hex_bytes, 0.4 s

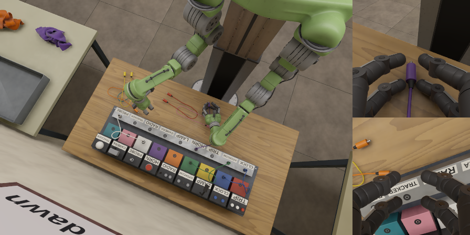R -178 1073 332, 0 100 0, 73 0 -68, 23, tips 18 -20 147, 18 20 147, -18 20 146, -18 -20 147. L 207 1211 381, -6 46 88, 100 0 7, 14, tips 18 15 146, 18 -15 146, -18 -14 145, -18 15 146. Base. Camera 1237, 0 97 25, 100 0 0

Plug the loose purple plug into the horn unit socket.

8057FF7FD800800800D058008008008008008008008008008008008007F980B80A7F97F5802F288007BC7FE80083A7FE80083B8048007CD803800800800
